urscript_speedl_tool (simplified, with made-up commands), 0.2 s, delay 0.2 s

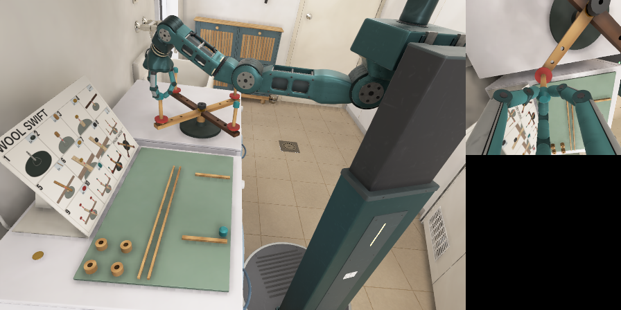R -213 422 912, 0 100 1, 75 0 -66, 17, tips 0 -16 151, 14 8 151, -15 9 151. Base. Camera 621, 7 58 81, 99 -12 0

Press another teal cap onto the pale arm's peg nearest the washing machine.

speedl(in_tool([-0.005, 0.002, 0.056, 0.00, 0.00, 0.00]), a=5)
rq_move(210)
set_thumb([0.000, 0.000, 0.000])
set_index([0.000, 0.000, 0.000])
set_middle([0.000, 0.000, 0.000])
set_base([0.000, 0.000, 0.00])
